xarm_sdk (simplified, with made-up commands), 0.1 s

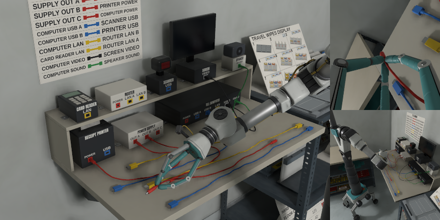R 502 -49 913, 44 78 -44, -22 -38 -90, 3, tips 0 -9 199, 7 3 200, -6 4 200. Base. Camera 107 860 1621, 35 -84 -42, -93 -38 -1
arm.set_servo_cartesian([502.4, -49.5, 913.0, -115.9, 0.3, -29.7])
arm.set_gripper_position(14)
arm.move_thumb(0.0, -8.8, 199.4)
arm.move_index(6.6, 3.1, 200.0)
arm.move_middle(-6.4, 3.7, 200.1)
base.move(0.0, 0.0, 0.0)

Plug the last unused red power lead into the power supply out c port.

arm.set_servo_cartesian([515.3, -74.8, 930.5, -115.1, 0.1, -36.9])
arm.set_gripper_position(0)
arm.move_thumb(0.0, -8.2, 199.5)
arm.move_index(-5.8, 4.1, 196.1)
arm.move_middle(3.9, -0.4, 196.0)
base.move(0.1, 0.1, 0.0)
